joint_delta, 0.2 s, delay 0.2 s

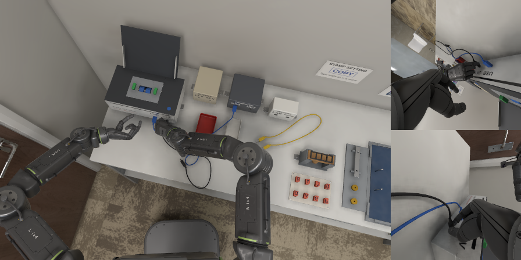R joints 92 13 -126 85 25 -25 28, 609 27 42, 68 -16 -72, 12 99 -10, 0, tips 13 32 103, 14 49 106, 6 38 52, -8 36 47, -18 35 43. L joints 88 54 -113 90 11 36 -45, 586 131 167, 78 -63 2, 56 72 41, 14, tips 13 -21 104, 13 -58 106, 5 -36 62, -8 -34 55, -18 -33 50. Torso joints 763. Base. Camera 218 -74 1159, 31 -2 -95, -4 -100 1

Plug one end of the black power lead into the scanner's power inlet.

R525466477473632490401500t498523489i505473486m500500500r500500500l500500500 L497498506498493498508500t500500500i500500500m500500500r500500499l500500499 T499 B500500500
